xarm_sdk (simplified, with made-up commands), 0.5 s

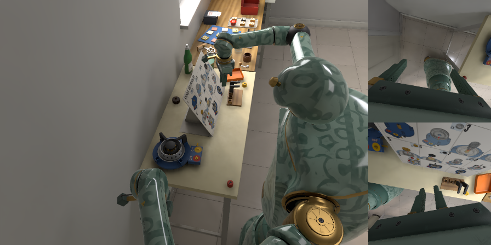R 381 -501 235, 1 0 -100, 42 -91 0, 22. L 448 226 288, 0 0 -100, 0 -100 0, 110. Base. Camera 233 536 1102, 22 -64 -74, -96 -25 -7
right.set_servo_cartesian([381.3, -501.5, 234.6, 179.8, -0.2, 25.0])
right.set_gripper_position(168)
left.set_servo_cartesian([448.2, 226.3, 288.0, 180.0, 0.1, 0.0])
left.set_gripper_position(850)
base.move(0.0, 0.0, 0.0)

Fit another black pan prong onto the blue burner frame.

right.set_servo_cartesian([366.0, -619.6, 215.9, 179.6, -0.1, 14.6])
left.set_servo_cartesian([448.4, 226.4, 287.9, 180.0, 0.1, 0.0])
base.move(0.0, 0.2, 0.0)
